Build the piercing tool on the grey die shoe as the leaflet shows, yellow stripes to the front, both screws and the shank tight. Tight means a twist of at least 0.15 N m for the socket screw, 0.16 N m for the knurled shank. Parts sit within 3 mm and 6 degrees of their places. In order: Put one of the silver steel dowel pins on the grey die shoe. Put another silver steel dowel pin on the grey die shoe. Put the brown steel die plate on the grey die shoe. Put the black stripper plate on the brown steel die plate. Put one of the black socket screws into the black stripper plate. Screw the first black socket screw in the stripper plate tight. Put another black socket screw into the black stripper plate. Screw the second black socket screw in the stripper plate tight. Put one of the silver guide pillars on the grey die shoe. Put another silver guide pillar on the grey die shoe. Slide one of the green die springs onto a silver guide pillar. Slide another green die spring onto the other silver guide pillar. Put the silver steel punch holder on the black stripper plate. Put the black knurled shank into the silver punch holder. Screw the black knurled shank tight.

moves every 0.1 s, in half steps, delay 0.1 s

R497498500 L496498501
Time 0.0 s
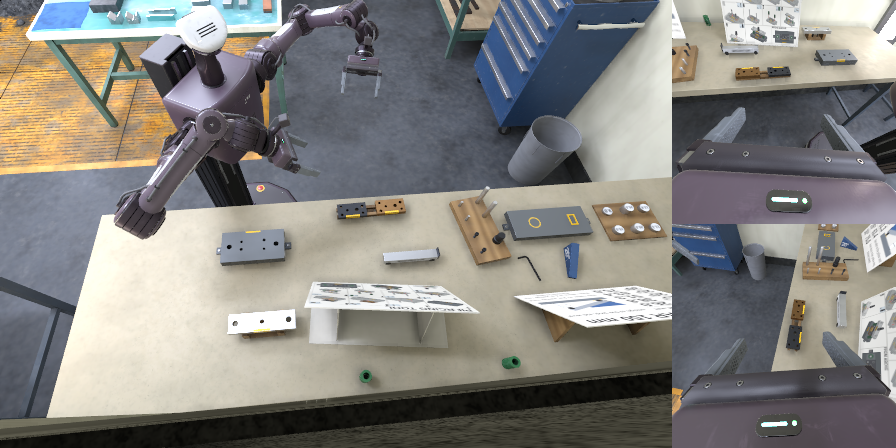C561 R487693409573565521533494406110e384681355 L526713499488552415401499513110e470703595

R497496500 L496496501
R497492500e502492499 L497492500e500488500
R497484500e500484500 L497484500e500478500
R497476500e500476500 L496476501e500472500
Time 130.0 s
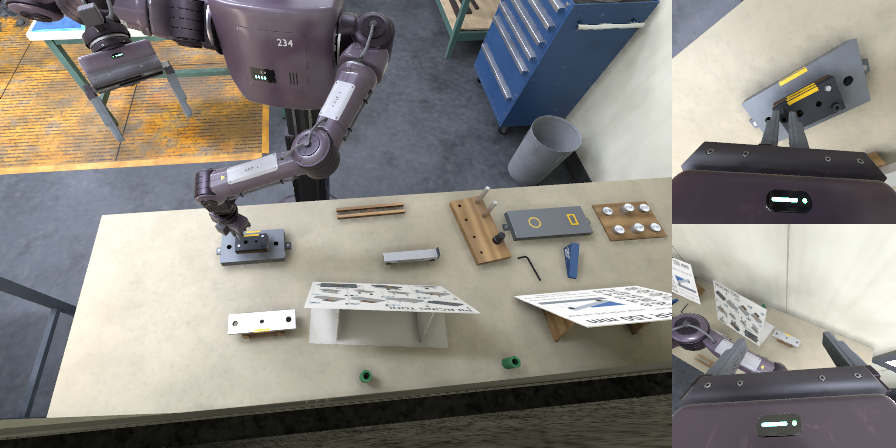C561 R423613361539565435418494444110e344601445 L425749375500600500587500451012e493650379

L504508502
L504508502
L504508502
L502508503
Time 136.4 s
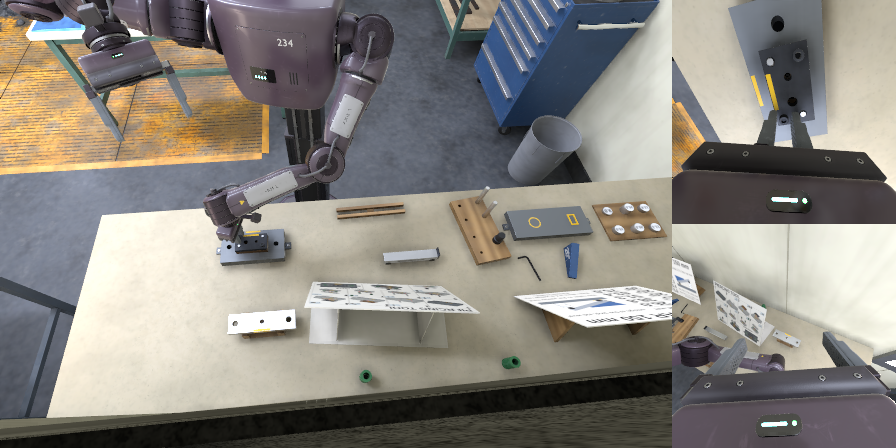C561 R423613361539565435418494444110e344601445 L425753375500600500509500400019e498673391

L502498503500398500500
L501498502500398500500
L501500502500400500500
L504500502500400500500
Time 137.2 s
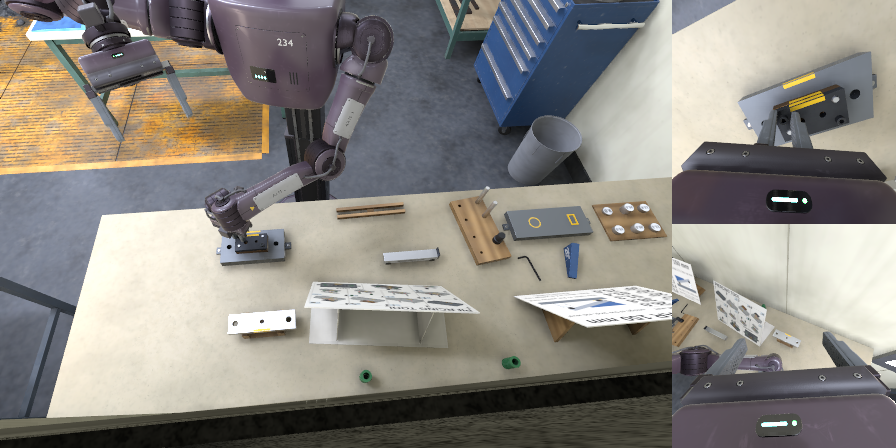C561 R423613361539565435418494444110e344601445 L425753375500600500594500466019e497679399

L504498502500500500481
hold
hold
hold
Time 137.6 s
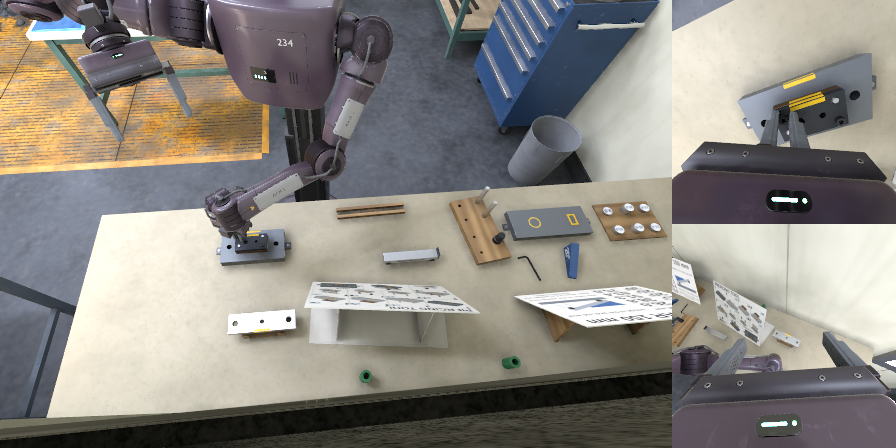C561 R423613361539565435418494444110e344601445 L425753375500600500594500466012e497679399

hold
hold
L503498500500546500500
L503498500500592500500
L503498500500606500500
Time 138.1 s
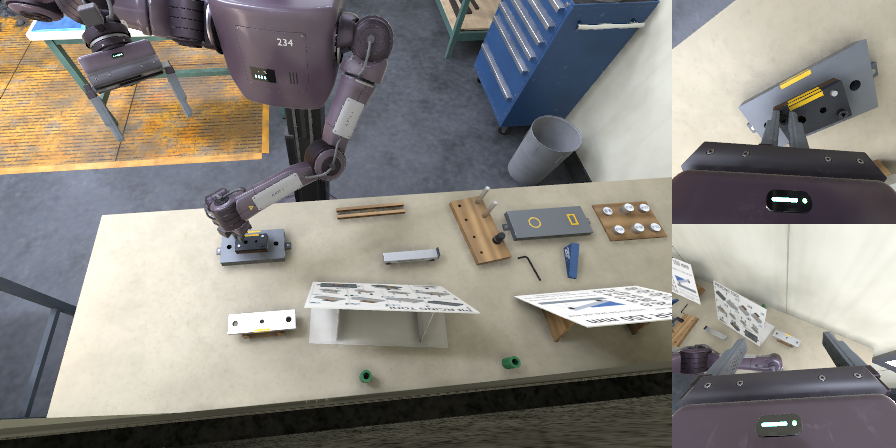C561 R424613361539565435418494444110e344601445 L425753375500600500577500437012e497677396

L503498500500608500500
L503498500500608500500
L501498502500608500500
L502498503500606500500
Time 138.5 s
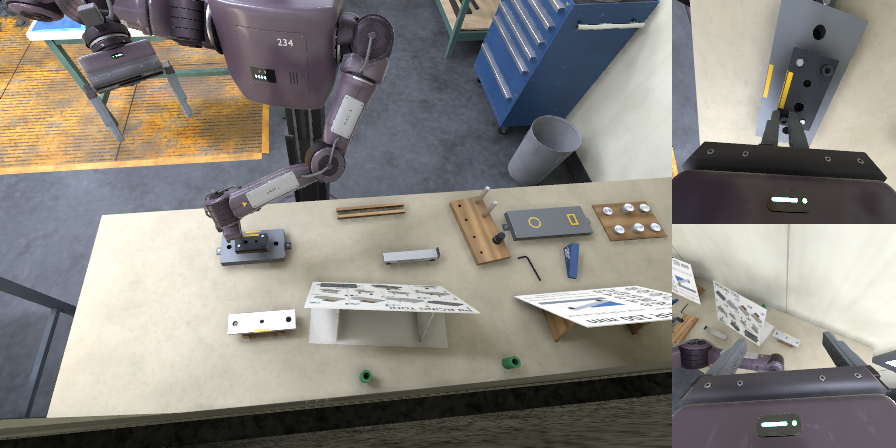C561 R423613361539565435418494444110e344601445 L425753375500600500506500400012e497672391

L502498503500606500500
L502498503500608500500
L502498503500608500500
L502498503500608500500
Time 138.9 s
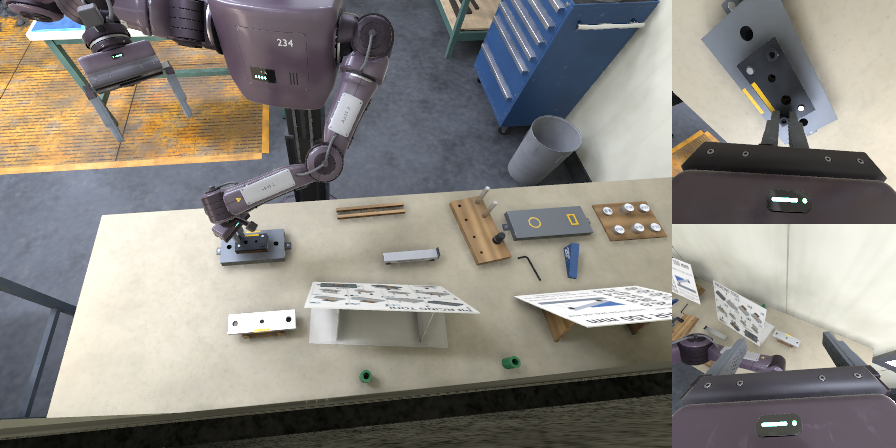C561 R423613361539565435418494444110e344601445 L425753375500600500424500435012e497668388

L502498503500608500500
L502498503500606500500
L502498503500608500500
L502498503500608500500
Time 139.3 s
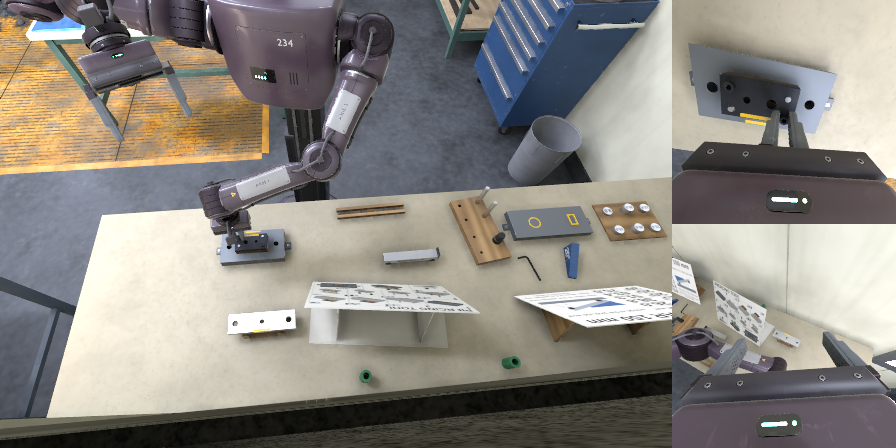C561 R423613361539565435418494444110e344601445 L425753375500600500401500512012e496663384

L504498502500608500500
L504498502500608500500
L504498502499608498500e483466490
L504498502500606500500
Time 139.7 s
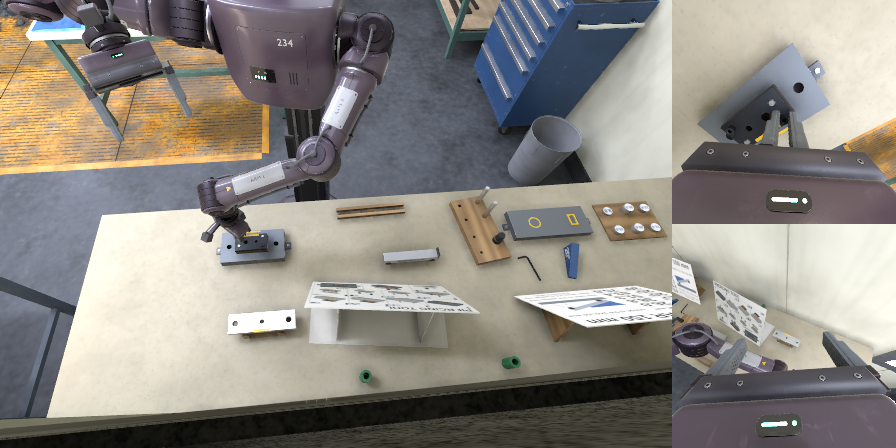C561 R423613361539565435418494444110e344601445 L425753375500600500433500575012e494656382

L504498502500608500500
L504500502499608498500
L504500502500608500500
L504500502500606500500
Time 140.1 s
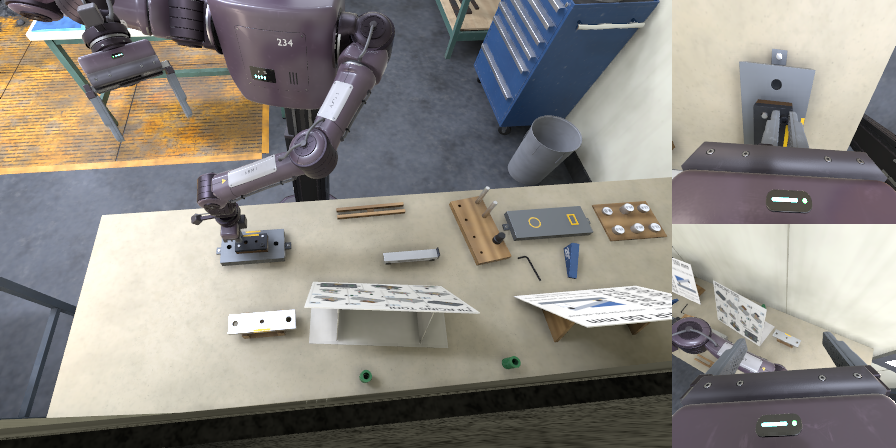C561 R423613361539565435418494444110e344601445 L425753375500600500520500598012e491650380

L506500501499606498500e486480501
L506500501500608500500
L506500501500600500510
L506500501499562498507e488490504
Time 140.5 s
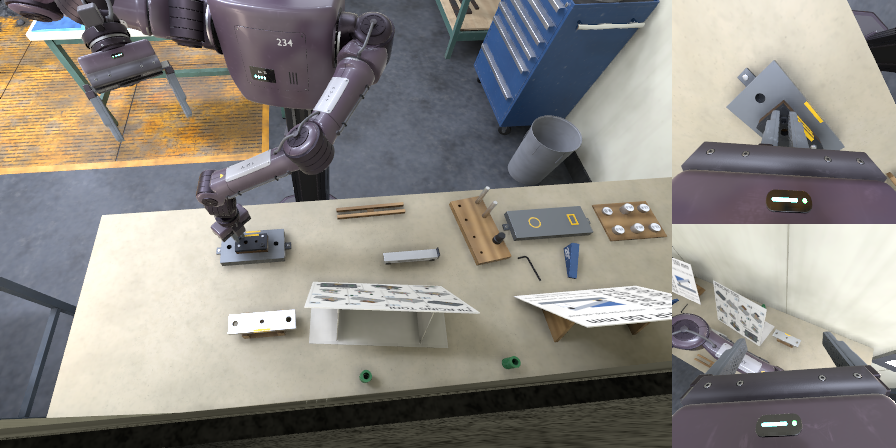C561 R423613361539565435418494444110e344601445 L425753375500600500578500563012e489644379

hold
L506500501500502500500
L502500499
hold
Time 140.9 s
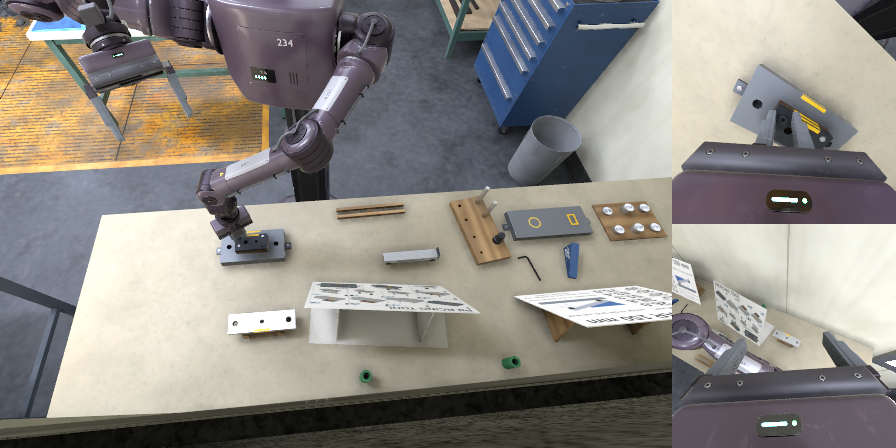C561 R424613361539565435418494444110e344601445 L426753375500600500584500555019e489644379

L501500502500492500500
L501500502500454500500
L501500502498412501500
L503500500498394501500
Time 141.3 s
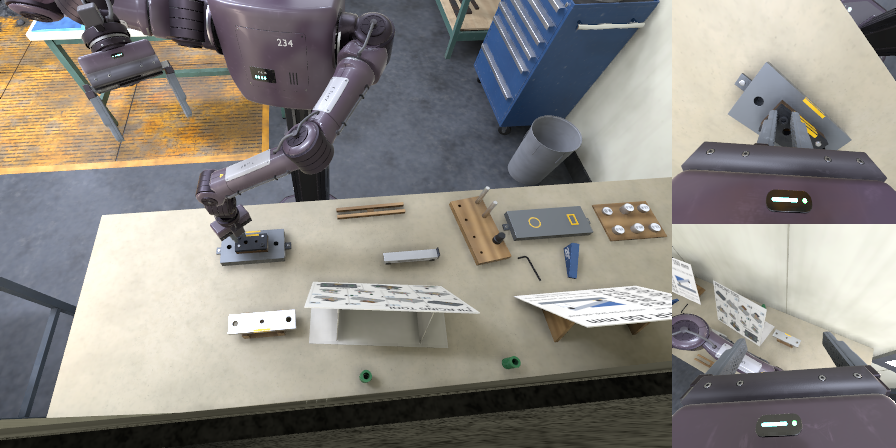C561 R423613361539565435418494444110e344601445 L425753375500600500561500579019e490647379

L504500502500392500500
L504500502500392500500
L501500504500392500500
L501498502500392500500
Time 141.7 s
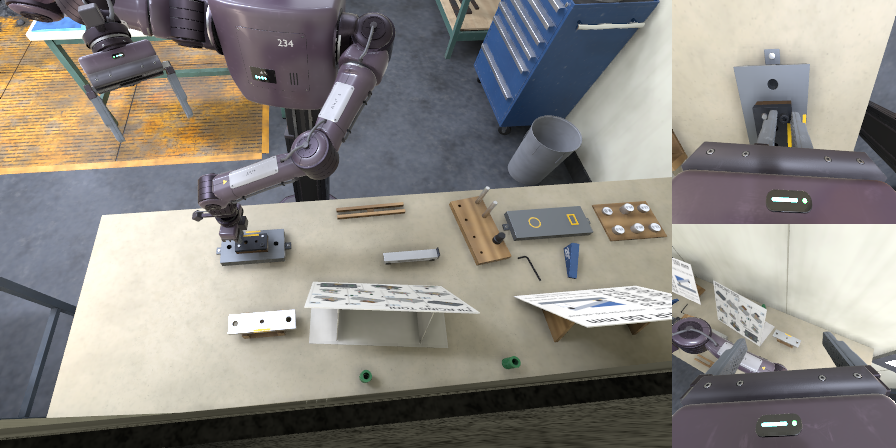C561 R424613361539565435418494444110e344601445 L425753375500600500473500596019e493654381

L501498502500392500500
L503500500498392501500
L503498500498392501500
L504498502500392500500
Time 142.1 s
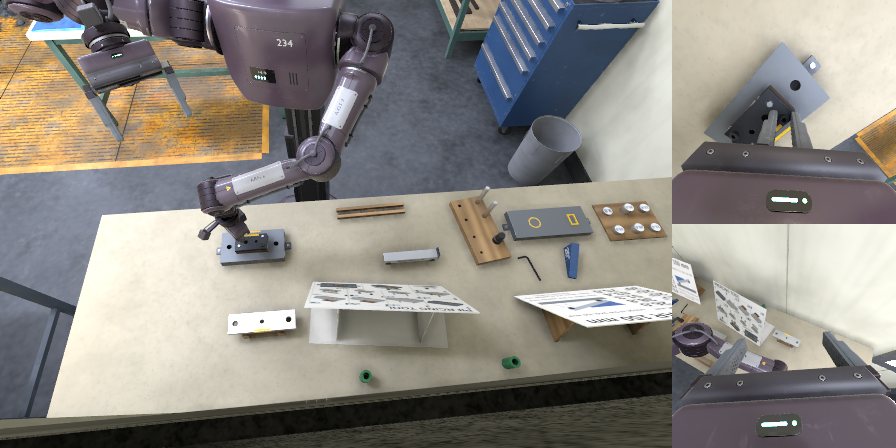C561 R423613361539565435418494444110e344601445 L425753375500600500416500554019e495660383

L502500503500392500500
L502498503500394500500
L501498502500394500500
L501498502500392500500
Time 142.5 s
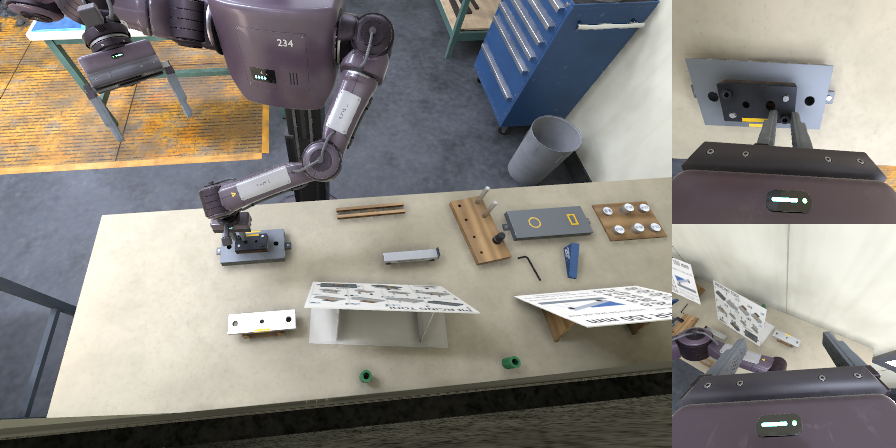C561 R423613361539565435418494444110e344601445 L425753375500600500403500475019e496665386

L502498503500392500500
L504498502499392498500
L504498502500392500500
L501498502500394500500
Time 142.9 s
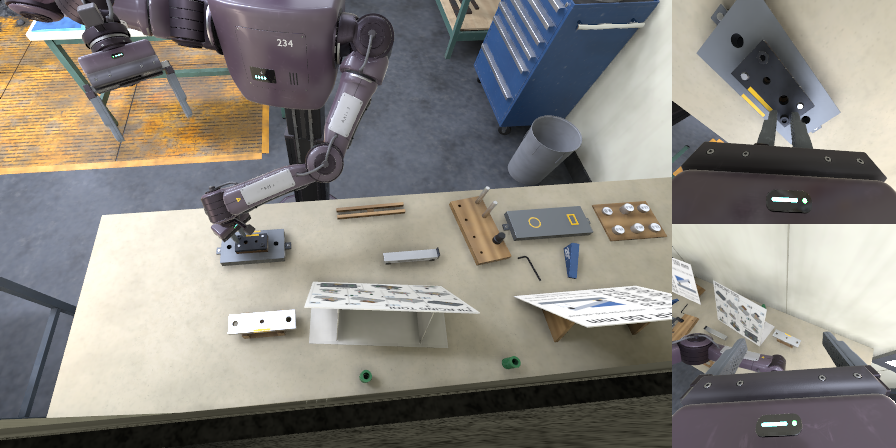C561 R423613361539565435418494444110e344601445 L426753375500600501462500408019e497670389

L501500502500394500500
L501498504500392500500
L504498502500392500500
L503498500500392500500
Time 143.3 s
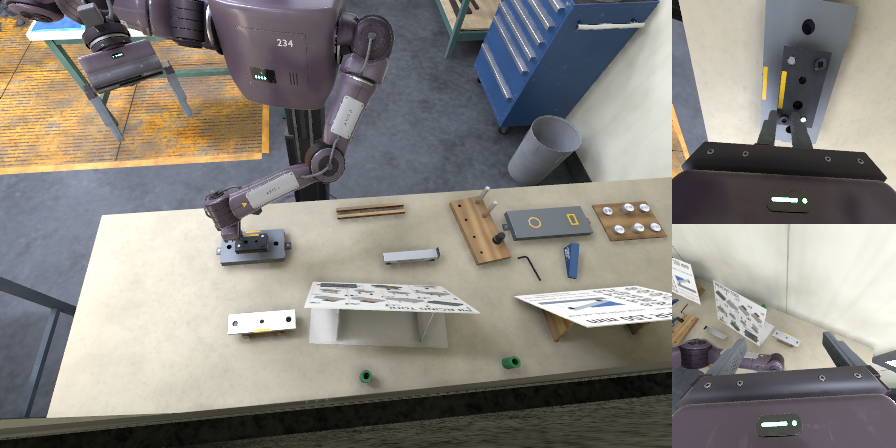C561 R423613361539565435418494444110e344601445 L425753375500600501533501405019e497675394

L504498502499392498500
L502498503499392498500
L502500503498400501500e499510516
L502500503498440501500
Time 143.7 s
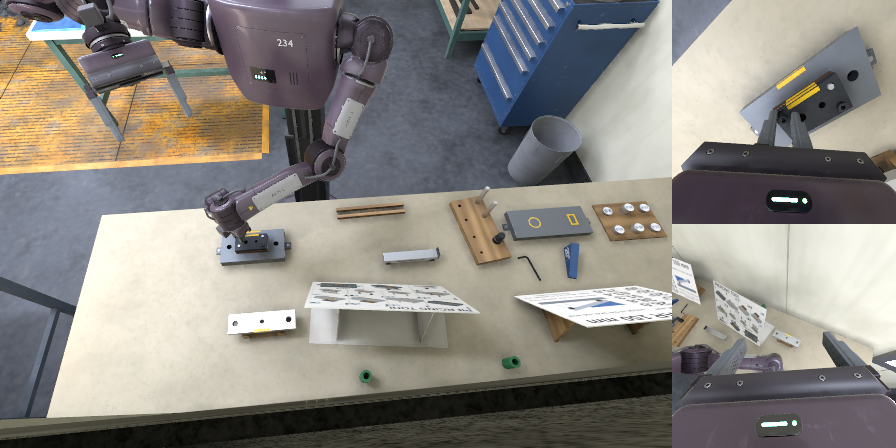C561 R423613361539565435418494444110e344601445 L425753375500600500591500458019e497679398

L503498500500480500500
hold
L501498502498500501481
hold
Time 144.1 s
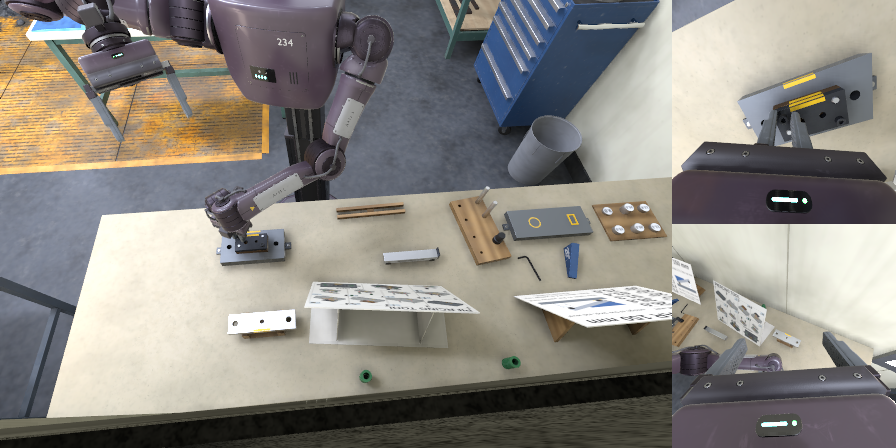C561 R423613361539565435418494444110e344601445 L425753375500600500594500466019e497679399

hold
hold
hold
hold
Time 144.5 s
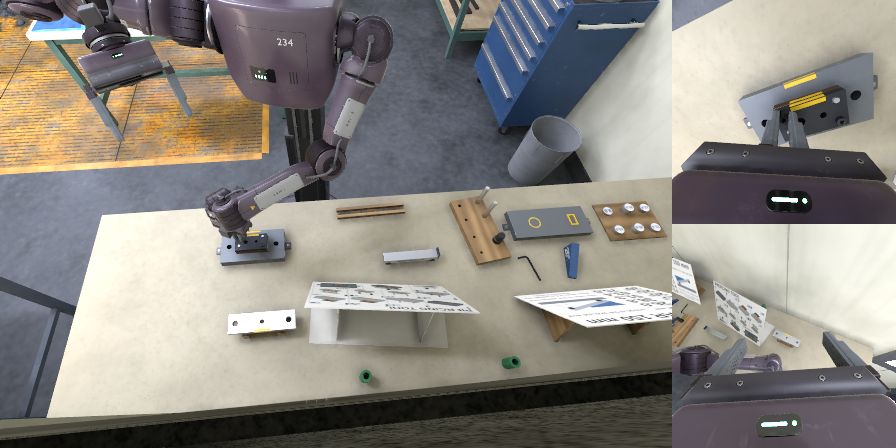C561 R423613361539565435418494444110e344601445 L425753375500600500594500466012e498679399

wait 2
L504498502500546500500
L504498502500592500500
L504498502502606499500
L504498502502608499500
